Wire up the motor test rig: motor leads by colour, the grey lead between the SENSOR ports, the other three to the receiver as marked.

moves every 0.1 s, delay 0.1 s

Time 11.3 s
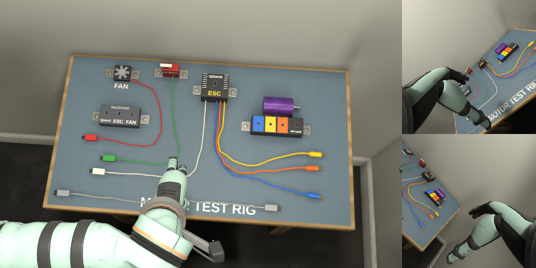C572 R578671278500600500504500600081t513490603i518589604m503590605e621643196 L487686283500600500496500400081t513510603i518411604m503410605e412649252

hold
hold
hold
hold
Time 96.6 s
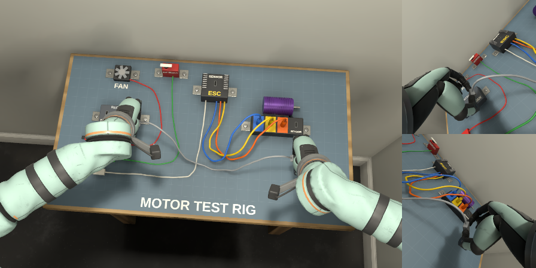C572 R547727311499600501505499600004t515526590i516548592m505538554e605675242 L463725331502600499493500400004t515473590i517451592m505462553e401682259

R512496522502500519500t501506498i501494497m500500499 L538498531500500480500
R512498522502500519500t501507497i501493496 L538500531500500481500
R512500522501500518500t501508497i502492496 L537502531500500481500
R511502522501500518500t501509496i501491495 L537505530500500481500
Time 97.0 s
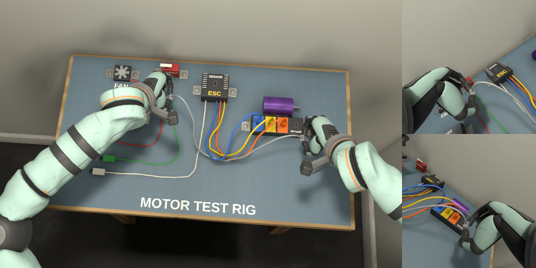C572 R552726321470595503505499600004t515526590i515548592m505538553e612683239 L481724345531595497493500400004t515473590i517451592m505462553e413689267

R510504522502500519500t501510496i502491495 L535507529500500481500
R509508521502500519500 L529510524500500481500
R508511519502501519500 L523512517500500481500
R504513512502501518500 L514513510500499480500t502491496m500500499
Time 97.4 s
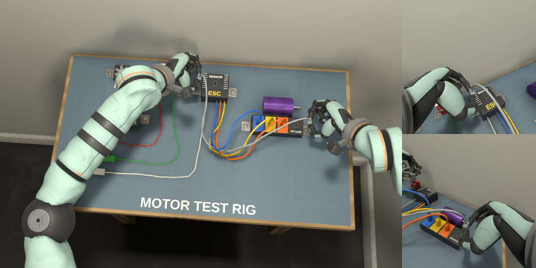C572 R556729331444583504506499600004t515526590i516548592m505538553e614691240 L497727357557582496492500400004t515473590i517451592m505462553e428699273

R501512505501500517500 L506512504500499482500
R500506501501500511500t501508497i500492496 L501507500500500489500
Rt501505498i500495497
Rt501504499i500496498
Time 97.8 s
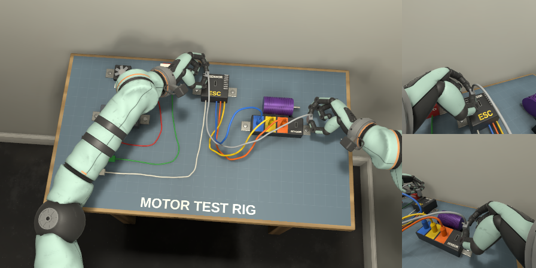C572 R557733335429570506507498600004t515526591i515548592m505538553e616700240 L500731360572569495493501400004t515473590i517451592m505462552e430708274

Rt501504498
hold
Rm500500501
R497498499 L498498497
